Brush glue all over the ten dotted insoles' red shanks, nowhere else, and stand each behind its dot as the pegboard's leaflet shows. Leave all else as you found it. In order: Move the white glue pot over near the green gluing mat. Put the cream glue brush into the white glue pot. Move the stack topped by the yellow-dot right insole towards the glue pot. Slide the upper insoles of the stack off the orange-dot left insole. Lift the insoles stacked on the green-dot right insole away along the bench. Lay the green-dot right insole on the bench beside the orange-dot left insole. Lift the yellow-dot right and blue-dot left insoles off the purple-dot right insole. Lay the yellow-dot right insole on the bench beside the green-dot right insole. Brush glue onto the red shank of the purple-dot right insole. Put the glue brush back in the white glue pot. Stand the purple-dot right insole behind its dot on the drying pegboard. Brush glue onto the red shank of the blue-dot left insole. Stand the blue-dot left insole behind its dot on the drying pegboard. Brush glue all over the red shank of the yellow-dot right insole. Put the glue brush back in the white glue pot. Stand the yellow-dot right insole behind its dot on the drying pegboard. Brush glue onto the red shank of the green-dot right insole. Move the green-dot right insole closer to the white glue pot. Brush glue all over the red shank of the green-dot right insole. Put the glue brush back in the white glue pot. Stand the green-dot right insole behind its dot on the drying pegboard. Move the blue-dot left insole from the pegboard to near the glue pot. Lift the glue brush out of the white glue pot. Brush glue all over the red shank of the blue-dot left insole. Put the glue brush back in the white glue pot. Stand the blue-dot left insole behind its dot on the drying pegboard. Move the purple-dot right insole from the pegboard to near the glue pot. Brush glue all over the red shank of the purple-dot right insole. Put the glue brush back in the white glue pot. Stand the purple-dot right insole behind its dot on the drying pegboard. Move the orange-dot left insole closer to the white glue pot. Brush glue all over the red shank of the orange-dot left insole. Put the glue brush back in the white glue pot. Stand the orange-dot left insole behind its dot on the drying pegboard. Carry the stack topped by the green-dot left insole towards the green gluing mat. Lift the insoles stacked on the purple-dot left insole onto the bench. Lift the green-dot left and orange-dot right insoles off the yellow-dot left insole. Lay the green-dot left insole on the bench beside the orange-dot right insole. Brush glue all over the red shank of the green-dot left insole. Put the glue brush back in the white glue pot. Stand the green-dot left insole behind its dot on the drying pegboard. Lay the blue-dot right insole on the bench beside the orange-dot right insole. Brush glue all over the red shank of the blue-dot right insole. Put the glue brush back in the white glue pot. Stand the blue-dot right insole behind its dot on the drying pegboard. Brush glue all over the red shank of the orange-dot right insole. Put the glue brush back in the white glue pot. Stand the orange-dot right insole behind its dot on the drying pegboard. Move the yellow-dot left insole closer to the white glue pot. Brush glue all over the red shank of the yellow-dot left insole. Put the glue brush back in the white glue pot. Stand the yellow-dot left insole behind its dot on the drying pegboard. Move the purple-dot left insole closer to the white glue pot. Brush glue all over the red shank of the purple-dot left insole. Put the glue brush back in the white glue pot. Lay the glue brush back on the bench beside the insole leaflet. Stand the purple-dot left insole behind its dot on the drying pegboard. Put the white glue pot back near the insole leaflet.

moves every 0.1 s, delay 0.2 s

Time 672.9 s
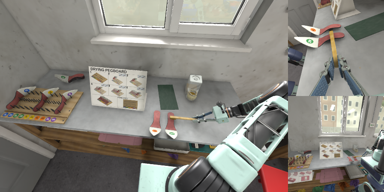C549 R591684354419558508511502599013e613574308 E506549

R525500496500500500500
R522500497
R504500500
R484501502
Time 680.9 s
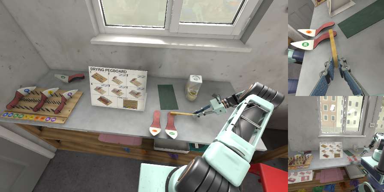C549 R596685363421561495510521597013e607585317 E506549

R475500504
R478500504
R497500501
R516500498
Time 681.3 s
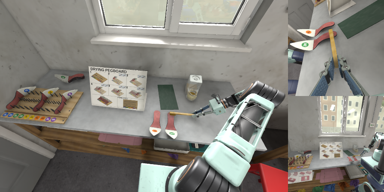C549 R594685363421561495511521597013e606582318 E506549

R525500496
R522500496
R503500499
R484500502
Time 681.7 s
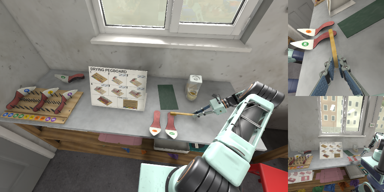C549 R597685363421562495511521597013e607584317 E506549

R475500504500499499500
R478500503
R497499501
R516500498
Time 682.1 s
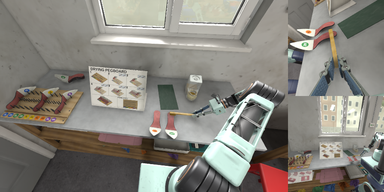C549 R593685364422562495510521597013e606582318 E506549

R525500496
R522500496
R504500500
R484500502500500499500
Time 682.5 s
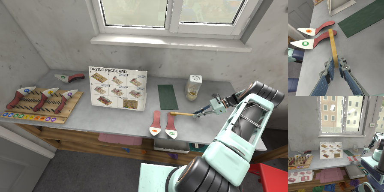C549 R596685363422562495510521597013e606584317 E506549

R474499504
R477500503
R497500501
R517500498
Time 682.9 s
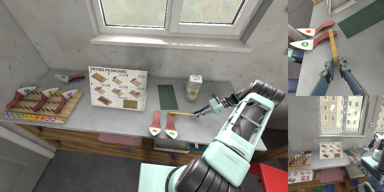C549 R593685364422563495510521597013e605581318 E506549

R526500496
R522500496
R503500499
R484500502
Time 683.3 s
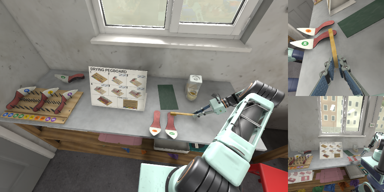C549 R597685363422563495510521597013e606583318 E506549

R474500504500500499500
R478499504
R496499501
R516500497
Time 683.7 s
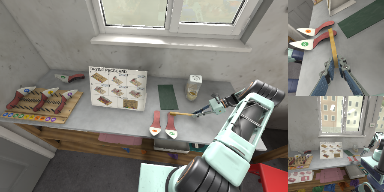C549 R593685364423563495511521597013e605581318 E506549

R526501496
R523500497500500500500
R503500499
R484500502
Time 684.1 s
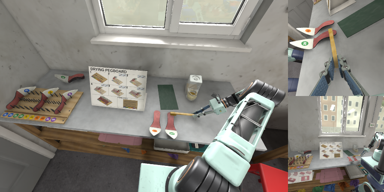C549 R597685363423563495511521597013e606583318 E506549

R475500504
R478499504500500499500
R489496501
R499493494503500500500
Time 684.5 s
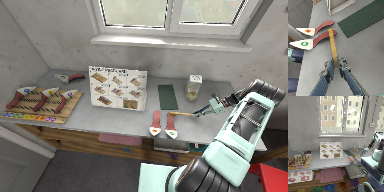C549 R593685364423563495511521597013e605580318 E506549

R500492477511500499500
R496492460519500498500
R493495456521500497500
R494500463519499497500
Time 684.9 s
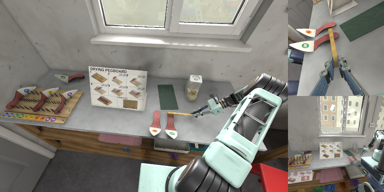C549 R590683360424565499511514598013e605571315 E506549

R496502478513499499500
hold
hold
hold
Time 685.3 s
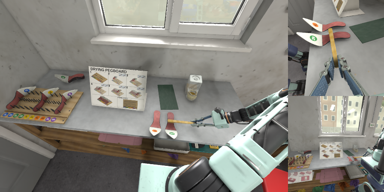C549 R588682345426565518511486598013e613559300 E506549

hold
R500500499
R501500499
R501500499
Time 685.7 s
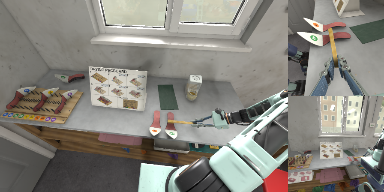C549 R588682344426565518511485598013e613559299 E506549

hold
hold
R502499515492499501500
R503498531484498502500
